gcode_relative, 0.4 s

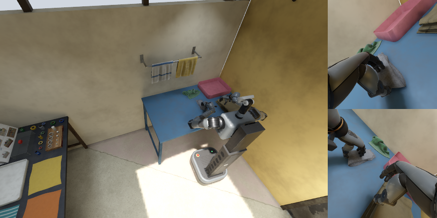R 484 -224 155, 0 -1 -100, 95 32 -1, 50, tips 17 13 123, 27 80 125, 6 80 125, -16 80 121. L 547 -26 45, 13 -2 -99, -98 14 -13, 54, tips 17 -12 123, 27 -82 124, 6 -83 125, -16 -83 121. Base. Camera -526 925 1469, 62 -21 -75, -28 -96 5

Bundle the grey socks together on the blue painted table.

T1 G91 G1 X0.0 Y0.0 Z0.0 A0.0 B0.0 C0.0 S50.4
T2 G91 G1 X-0.1 Y0.5 Z-21.5 A-0.3 B-2.2 C4.0 S54.1
